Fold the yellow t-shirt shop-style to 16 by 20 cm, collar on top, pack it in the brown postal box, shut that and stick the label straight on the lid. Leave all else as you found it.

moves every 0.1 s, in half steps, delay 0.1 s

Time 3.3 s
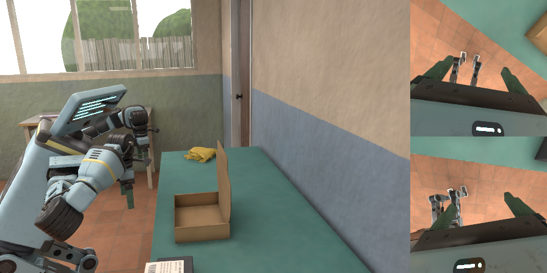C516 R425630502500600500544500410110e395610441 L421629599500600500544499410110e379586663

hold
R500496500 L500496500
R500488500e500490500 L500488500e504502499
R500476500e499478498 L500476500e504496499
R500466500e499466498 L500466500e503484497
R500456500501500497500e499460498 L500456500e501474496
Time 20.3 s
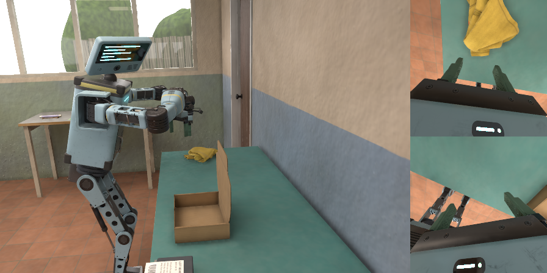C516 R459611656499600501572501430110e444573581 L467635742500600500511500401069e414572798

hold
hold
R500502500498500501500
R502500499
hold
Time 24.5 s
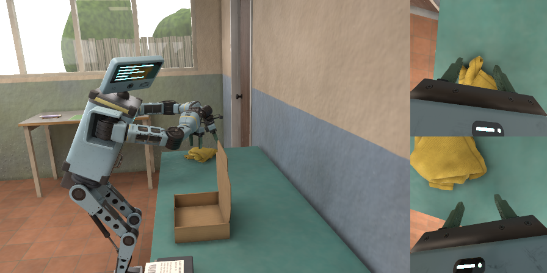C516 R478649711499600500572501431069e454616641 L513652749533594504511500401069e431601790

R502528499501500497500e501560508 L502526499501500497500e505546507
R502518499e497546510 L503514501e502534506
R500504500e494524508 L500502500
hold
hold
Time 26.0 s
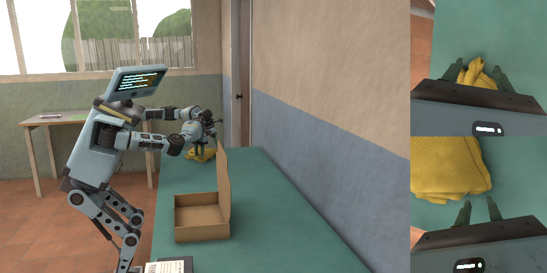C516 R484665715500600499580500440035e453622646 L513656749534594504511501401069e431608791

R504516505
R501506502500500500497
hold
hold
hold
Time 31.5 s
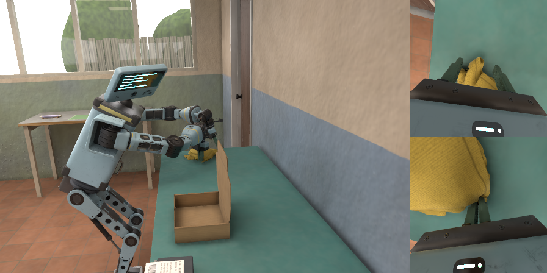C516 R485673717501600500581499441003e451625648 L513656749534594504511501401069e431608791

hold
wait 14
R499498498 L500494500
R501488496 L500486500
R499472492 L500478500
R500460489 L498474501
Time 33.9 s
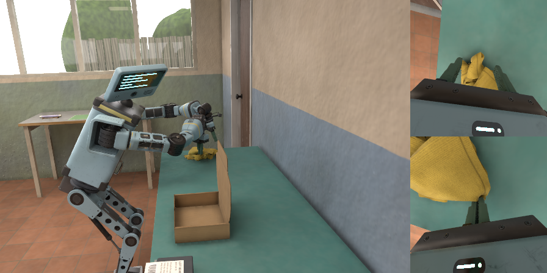C516 R485658712503600502579499438003e455620642 L509646749529595503511500401075e431604792

R499458466505510496500e518474449 L469480502498500513500
R499456466507510495500e517472452 L466478501498500513500
R499460466507512495500e516466448 L464480500498500513503
R498460465507512495500e513472451 L466482501498500511500
R498458465505510496500e508476455 L468482500498500511500
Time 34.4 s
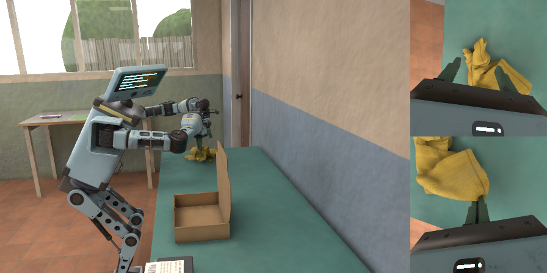C516 R485647702508599507572499430003e460612628 L500640749518598502511500401078e430601793

R500462468505510496500e505478460 L468482500500500511500
R501466472505510496500 L473484501500500511500
R501476478503506497500 L479490501499500509500
R501482485504504499500e502486482 L485492501498500507503
R499490492502504499500e502486487 L492496501
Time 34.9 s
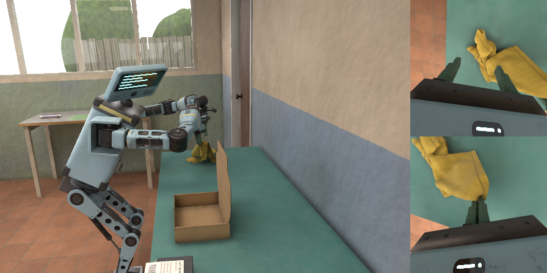C516 R485637695513599511566500425003e462606617 L493636750509600501511500401081e428598795

hold
hold
hold
L500500500
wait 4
L508504493501504497497
L517506483501506497500
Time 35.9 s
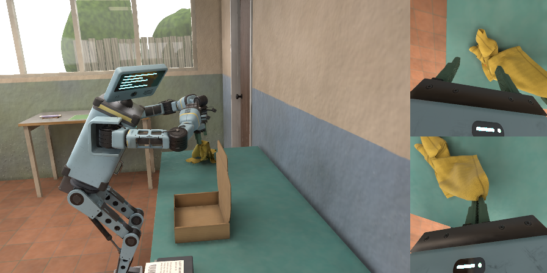C516 R485637694513599511565500424003e462605616 L493636749509600501509500400078e429598795

L529510473501508496497
L537514466500512494492
L541516460500514494500
L546518456500514494496
L548518456499516492500
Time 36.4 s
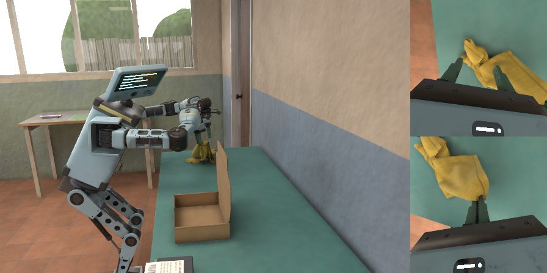C516 R485637694513599511565500424003e462606616 L502639741513599500500500400066e434599788

L546518456499516492496
L543516460499514492500
L538514463500512494500
L531510472501510496500
L521506480501506496500
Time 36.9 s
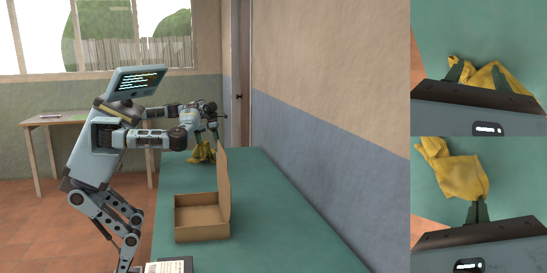C516 R485637694513599511565500424003e462605616 L514644729519598497486500401062e441601775

L511504490
L503502497499502498500
hold
hold
R496506495
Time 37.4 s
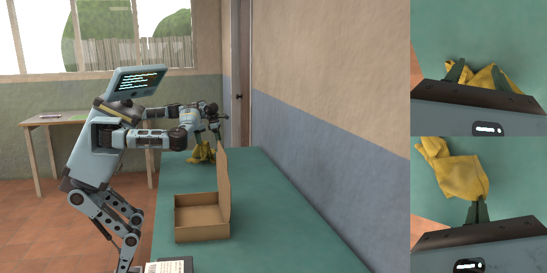C516 R485637694513599511565500424003e462605616 L516645728521598497484500401062e441601773

R490512491499502503500
R483522487497504503500
R479528482497506503500
R475534477496506506500e498510477
R472536476496506506500e499496473
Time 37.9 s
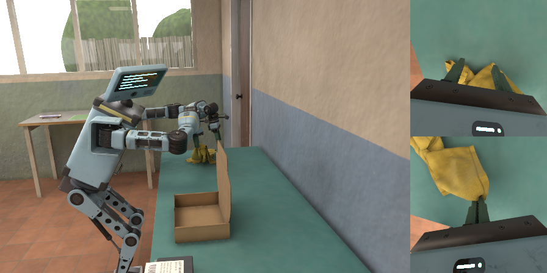C516 R481642691511599509563500422003e461608614 L516645728521598497484500401062e441601773

R471538478498506505500e498502471
R472540480498506505500
R474544481497504503500
R479544482496504501500
R480546486
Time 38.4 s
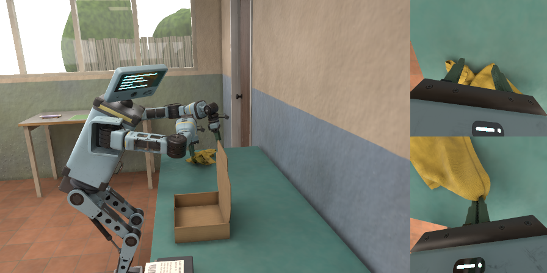C516 R473654685508600505559500420003e461611607 L516645728521598497484500401062e441601774

R482548490
R484544491
R486538490
R489530493
R492522496
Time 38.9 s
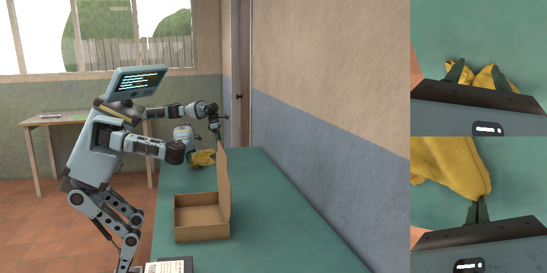C516 R468666682507600505559500419003e458619603 L516645728521598497484500401062e441601774

R495510498
hold
hold
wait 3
L497504497501494502497
L495508493499490503494
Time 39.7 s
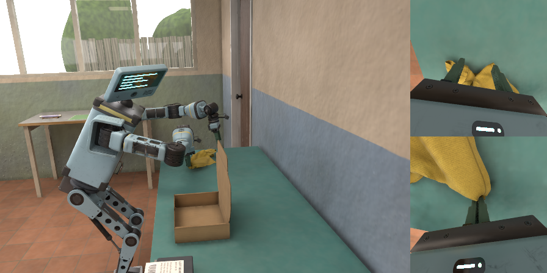C516 R468667682507600505559500419003e458620602 L515645728521598497485500401061e442601773

L492512490499484504500
L489514487498478507496
L488518483498474507500
L485520482499474509497
L485520480499472509500
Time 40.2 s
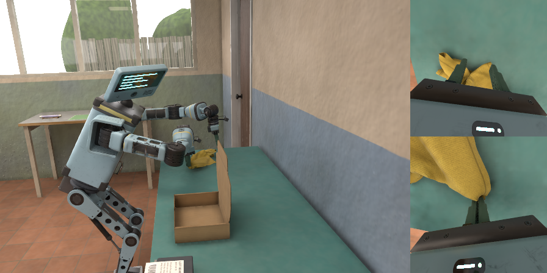C516 R468667682507600505559500419003e458620602 L513649724516599499504499400049e443603770

L485518480498472507496
L485518480498472507500
L485520482499472509496
L485520482499472509500
L485520480497472510497
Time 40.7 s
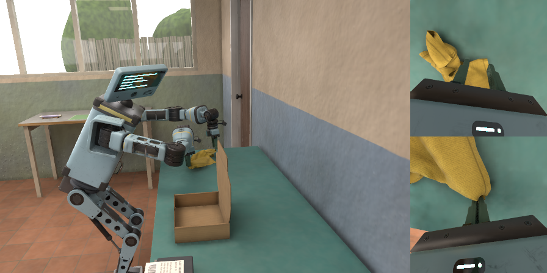C516 R468667682507600505559500419003e458620602 L509653719508600501528499404041e444605767

L485518480496472508500
L487520481498474507496
L488528485500480506500
L492536490499486504500
L496534495499492503500
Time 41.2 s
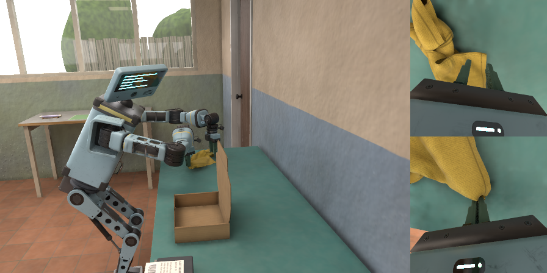C516 R468667682507600505559500419003e458620602 L505661714500600501552500414034e445610762

L499526498
hold
L500504500
L500500500
hold
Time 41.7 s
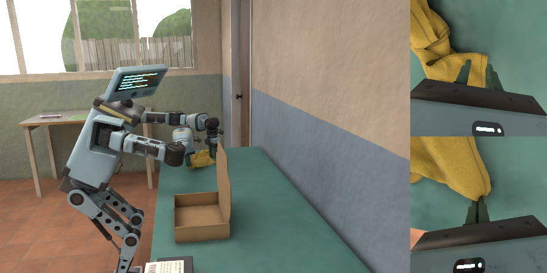C516 R468667682507600505559500419003e458620602 L504665714500600500553500415034e444612762

hold
L501504502
L501508502
L499512503
L499512503
L498512501
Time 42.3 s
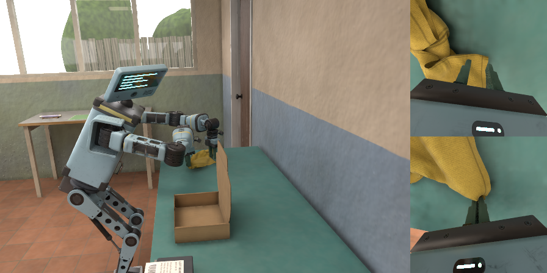C516 R468667682507600505559500419003e458620602 L504667714500600500553500415034e444613762

L500512500
L500512500
L500510500
L500510500
L500510500
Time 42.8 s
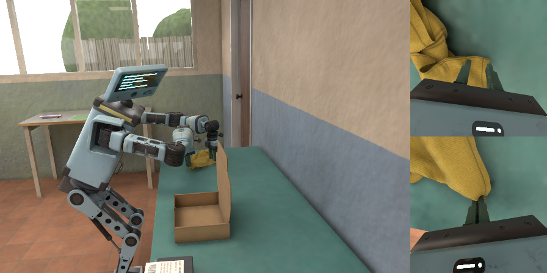C516 R468667682507600505559500419003e458620602 L504670714500600500553500415034e444614762

L500508500
L500508500
L500510500500500500497
L500510500500500500509
L500510500
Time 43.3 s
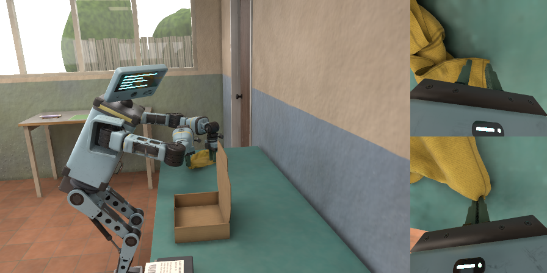C516 R468667682507600505559500419003e458620602 L504673714500600500553500415031e444615762

L500508500
L500508500
L500500500
hold
hold
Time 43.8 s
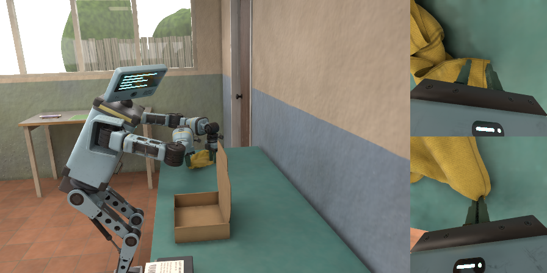C516 R468667682507600505559500419003e458620602 L504674714500600500553500415033e444616762

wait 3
L500502500
L500504500
hold
L500506500
L500506500500500500495
L500506500
hold
L500508500
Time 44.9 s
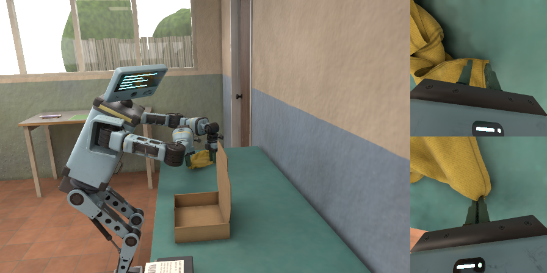C516 R467667682507600505559500419003e458620602 L504674714500600500553500415028e444616762

L500508500500500500495
hold
L499508503501500502495
hold
L499506503500500500495
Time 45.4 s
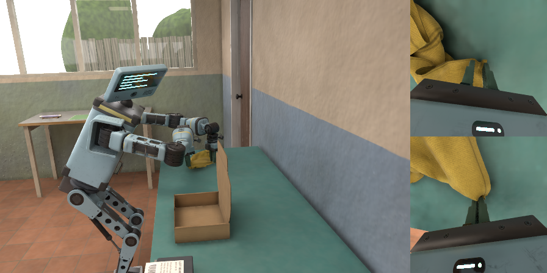C516 R467667682507600505559500419003e458620602 L504674714500600500553500415019e444616762

hold
L501508502502500499496
hold
L501508502501500502497
hold
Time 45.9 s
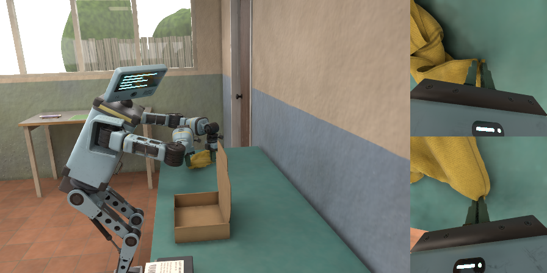C516 R467667682507600505559500419003e458620602 L504674714500600500553500415006e444616762

L499506503500500500504
hold
hold
L500508500
L500508500501500502497
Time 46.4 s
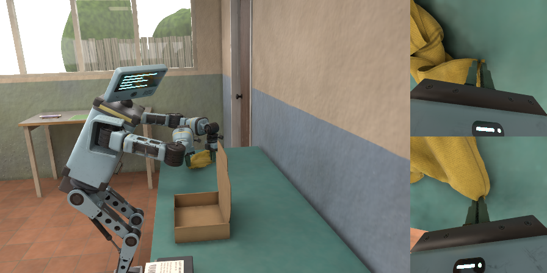C516 R467667682507600505559500419003e458620602 L504674714500600500553500415009e444616762

hold
hold
L501506502502500499503
L501506502502500499495
hold
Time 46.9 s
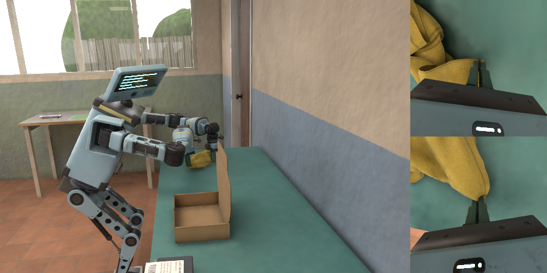C516 R467667682507600505559500419003e458620602 L504674714500600500553500415005e444616762

hold
hold
L500508500
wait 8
R500498500 L500506500
R499490498 L499496498500500500500
R499476498501502502500 L501482496497500499500
R497462497501504504500 L501462491497502497500
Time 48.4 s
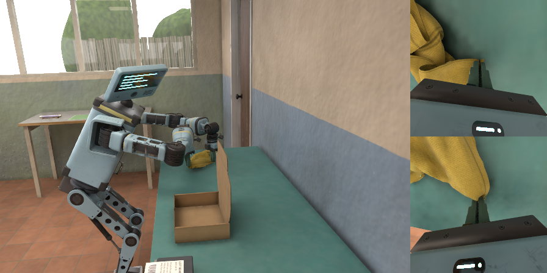C516 R467665681507600505558500419003e458619602 L504672714501600500553499415003e444615762

R494450496504504505500 L500446489497502497500
R494442494504504505500 L499436485496502495500
R491438493503506508500 L501432485496504495500
R492434494503506508500 L501430485496504495500
R494434496504506505500e505452490 L498430484496504495500
